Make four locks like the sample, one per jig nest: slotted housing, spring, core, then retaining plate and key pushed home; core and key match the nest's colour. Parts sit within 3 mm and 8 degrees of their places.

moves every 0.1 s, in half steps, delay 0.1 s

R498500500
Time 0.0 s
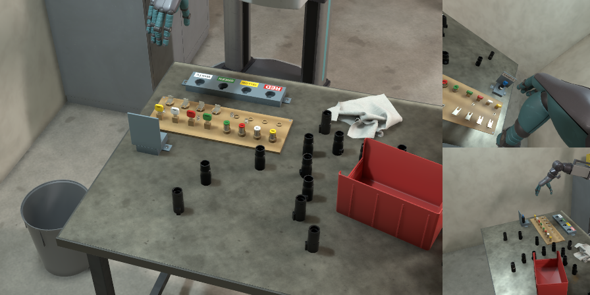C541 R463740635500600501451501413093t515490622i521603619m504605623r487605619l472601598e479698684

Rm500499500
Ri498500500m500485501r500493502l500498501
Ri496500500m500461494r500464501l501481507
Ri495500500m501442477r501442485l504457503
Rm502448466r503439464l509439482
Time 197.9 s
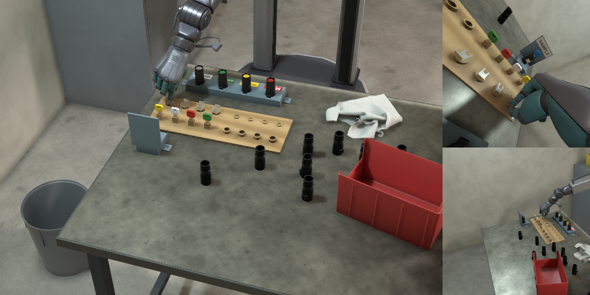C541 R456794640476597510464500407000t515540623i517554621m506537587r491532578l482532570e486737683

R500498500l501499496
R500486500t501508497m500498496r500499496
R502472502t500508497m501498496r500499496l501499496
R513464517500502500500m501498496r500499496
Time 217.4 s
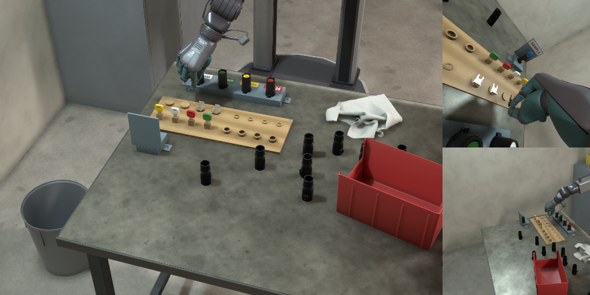C541 R469787639480596518439502421000t515538624i519551620m506537587r491531578l481532571e501731677

R475542475498500502500
R492524490
hold
hold
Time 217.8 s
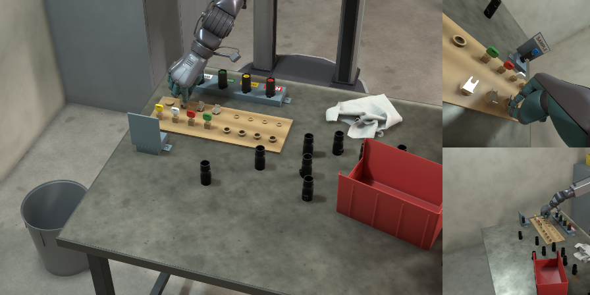C541 R466793636480596517439501421000t515538624i519551620m506537587r491531578l481532571e499737674

hold
R500504500
R500508502
hold
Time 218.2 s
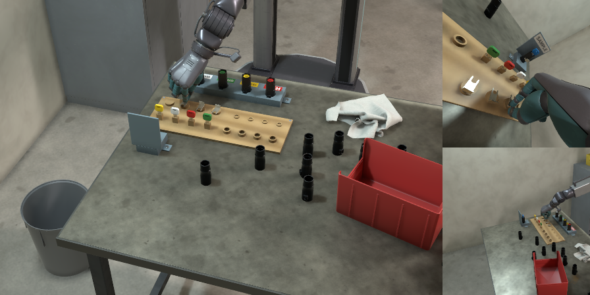C541 R466794636479596517439501421000t515538624i519551620m506537587r491531578l481532571e499737674

hold
hold
Rt500503499i500499500
Rt500499500i500501500
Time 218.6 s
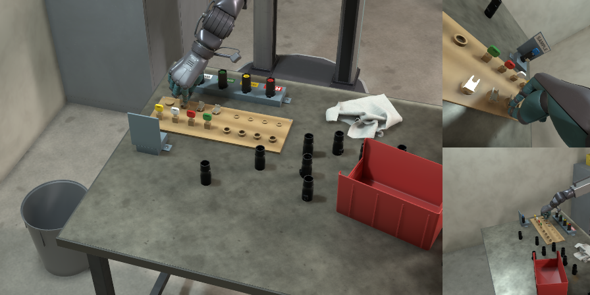C541 R466794636479596517439500421000t515538624i519551620m506537587r491531578l481532571e499737674

hold
Rt500499500
Rt500499500i500501501
Rt500499500i500502501
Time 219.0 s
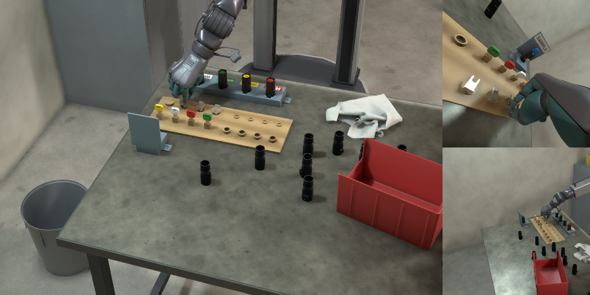C541 R466794636479596517439500421000t515537624i519551620m506537587r491531578l481532571e499737674

Rt500496500i500506502
R498504500t500495499i498511503
Rt500496498i497511502
Rt500499499i496511502
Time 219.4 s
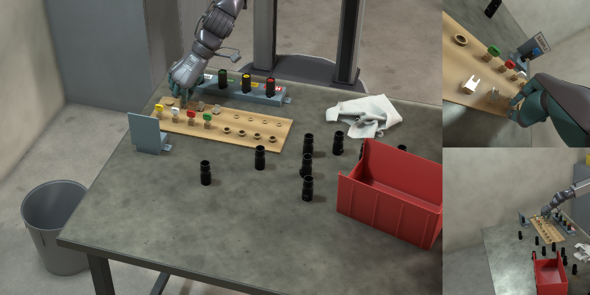C541 R466794636479596517439500421000t515532623i518559622m506537587r491531578l481532571e499737674

Rt500501499i496509501
hold
hold
Ri499500500
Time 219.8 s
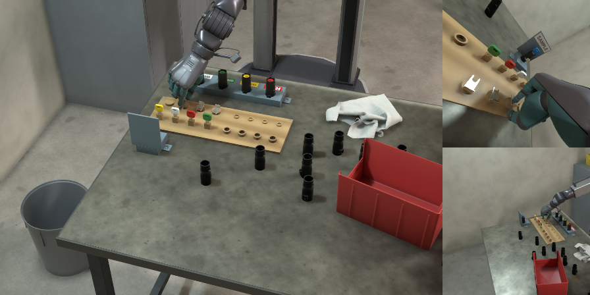C541 R466794636479596517439501421004t515533622i515567623m506537587r491531578l481532571e499738674

Ri499499500
Ri499498500
Ri499497500
Ri500496500
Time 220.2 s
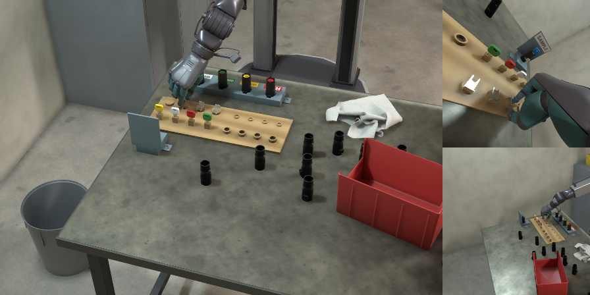C541 R466794636479596517439501421003t515533622i515566623m506537587r491531578l481532571e499738674

Ri500496499
Ri500496499
Ri500496499
hold
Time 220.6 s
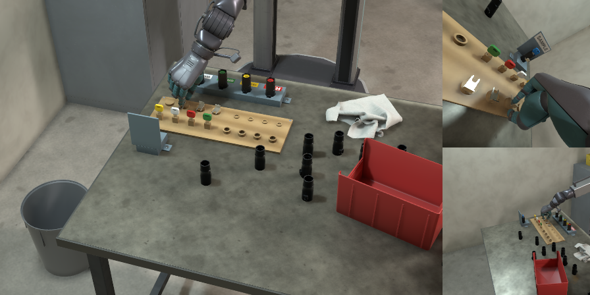C541 R466794636479596517439500421002t515533622i516563622m506537587r491531578l481532571e499738674

Ri500496500
hold
hold
hold
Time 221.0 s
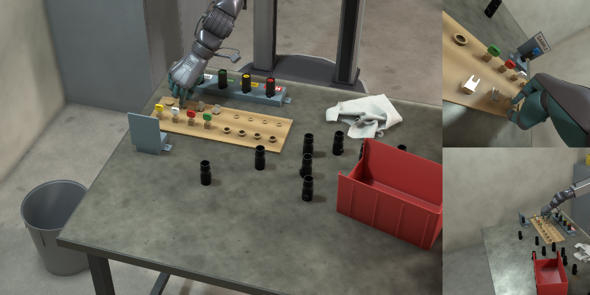C541 R466794636479596517439500421001t515533622i516561622m506537587r491531578l481532571e499738674

hold
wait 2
Ri499500500
R500498500
R500492500i499501500
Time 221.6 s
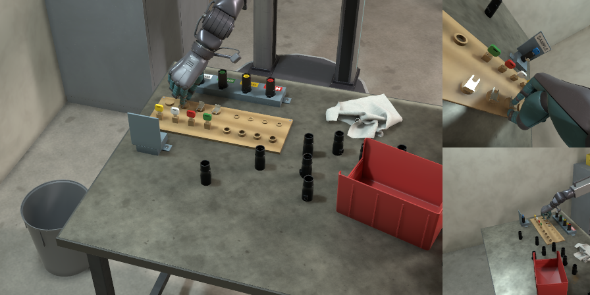C541 R466794636479596517439501421000t515533622i516560622m506537587r491531578l481532571e499738674

R498488500500496500500
R498488502500486500500i500502500
R498490504500480500500
R496490504500478500500
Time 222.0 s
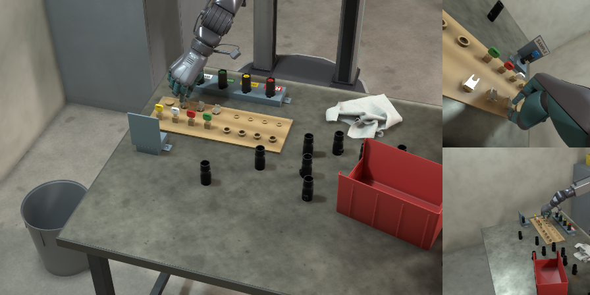C541 R466791636478596515446501416001t515533622i516561622m506537587r491531578l481532571e498735676

R496492504500484500500
R498496502498492500500
hold
hold
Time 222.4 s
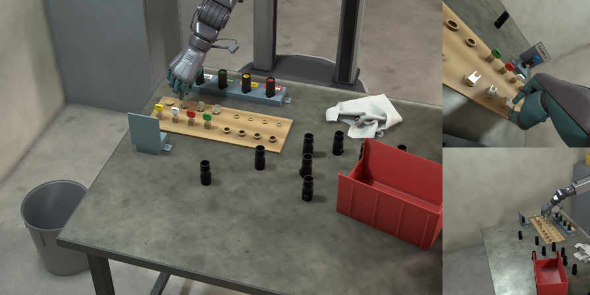C541 R465790637477596512452500412001t515533622i516562622m506537587r491531578l481532571e496735679

hold
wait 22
R498504500502496500500
R498508500502492500500
R498516498500494498500
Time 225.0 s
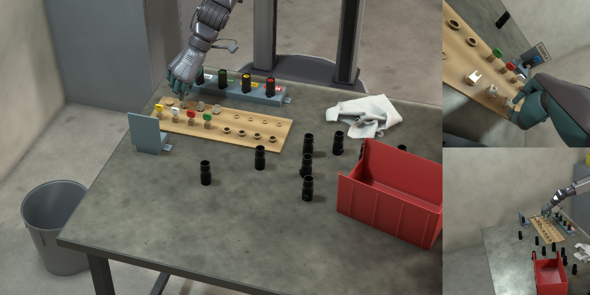C541 R465791637476596513455501411001t515533622i516562622m506537587r491531578l481532571e496735679

R500520498500496498500
R500514500
hold
hold
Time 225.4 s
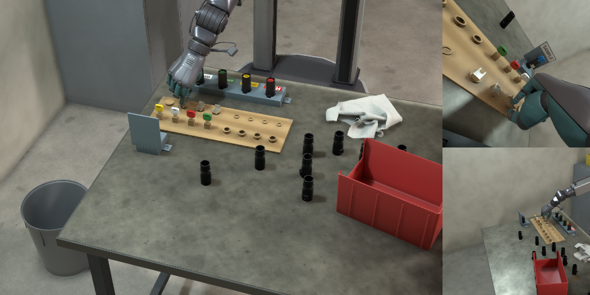C541 R465794637477597512457501410001t515533622i516562622m506537587r491531578l481532571e495737679

hold
hold
hold
hold
hold
hold
R498498500
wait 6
R500500498500498500500t500504500i499505501
Rt500506500i499504501
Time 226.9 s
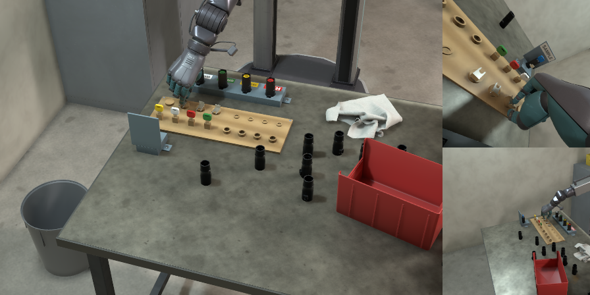C541 R465794637477597512457501410001t515533622i516562622m506537587r491531578l481532571e495737679

Ri500502501
Rt500505500i501497500
Rt500505500i501495500
R498502500i500495499
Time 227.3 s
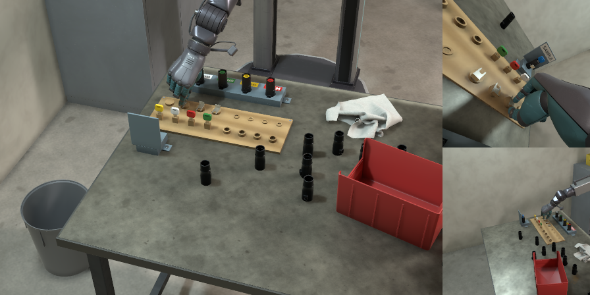C541 R465794637477597512457501410000t515539622i516564623m506537587r491531578l481532571e495737679

R498502500500502500500t499504499i500495499
Ri500496499
R500500500t500505498i500498500m500499499r500500499l501500500
Ri500497500m500499498r500500498l501500499
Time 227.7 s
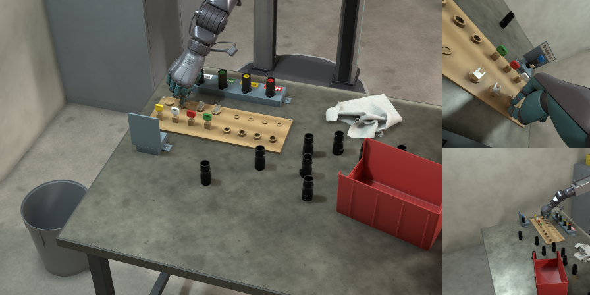C541 R465794637477596512457501410000t515540623i516560622m506537587r491531578l481532571e495737679

Rt500502500i500499500m500500499r500500499
Rt500499500i500501500m500500501r500500501l499500500
Rt500497500i500504500m500500501r500500501l500500501
Rt500494500i499505501m500499500
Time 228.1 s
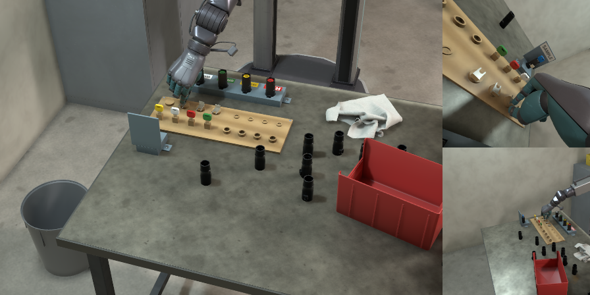C541 R465794637477597512457501410000t515540623i516560622m506538587r492531578l481532570e495737679

hold
Rt500497500i499503501
Rt500497499
Rt500499499
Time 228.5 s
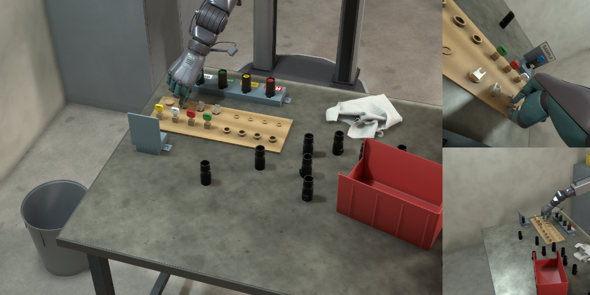C541 R465794637477597512457501410001t515535623i515565623m506537587r492531578l482532570e495737679

Ri500499500
Ri500498500
Rt500502500
R500500500500498500500t500504500i501496499
Rt500504500i501495499
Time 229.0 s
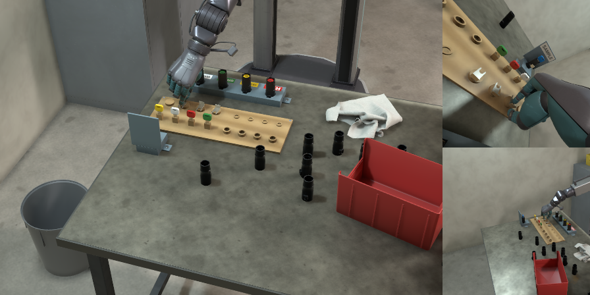C541 R465794637477597512457501410000t515535622i516562622m506537587r492531578l482532570e495737679

R498500500t500504500i501497499
Rt499504500i499504501
Rt500504500
Rt500504500
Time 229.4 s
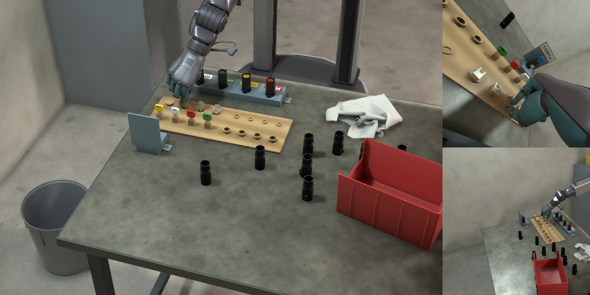C541 R465794637477597512457501410000t515539622i516563622m506537587r492531578l482532570e495737679

Rt500505500i500499500
Ri501496499
Ri501495499
hold
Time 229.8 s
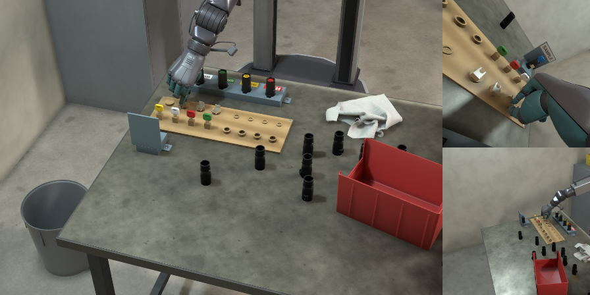C541 R465794637477597512457501410000t515540623i516561622m506538587r492531578l482532571e495737679

R500500500500502500500t500502499i501499500
Ri501497499
Ri501497499
Ri501497499
Ri501497499
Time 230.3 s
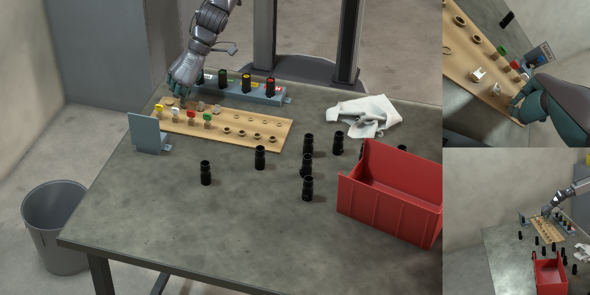C541 R465794637477596512457501410000t516540623i518557621m506537587r492531578l482532571e495737679

hold
hold
hold
hold
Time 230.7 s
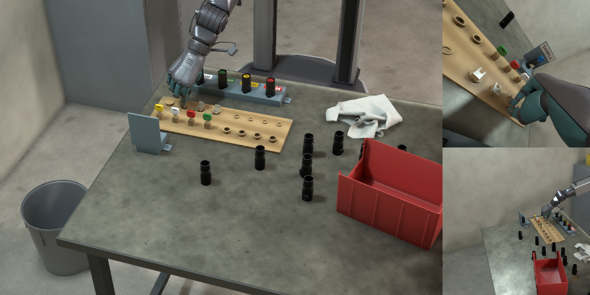C541 R465794637477596512457501410000t516540623i518555620m506537587r492531578l482532570e495737679

Ri501499500
hold
hold
hold
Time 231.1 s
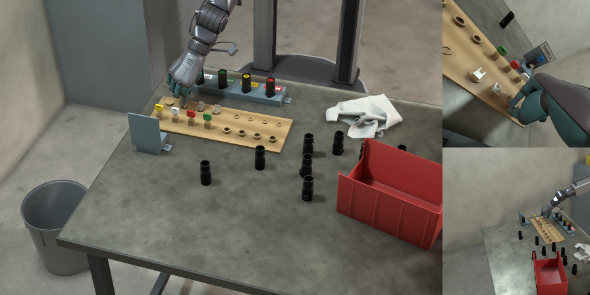C541 R465794637477596512457501410000t516540623i519555620m506537587r492531578l482532570e495737679

R498500498500498500500t499504499i496512502
Ri496510502
Ri497509502
hold
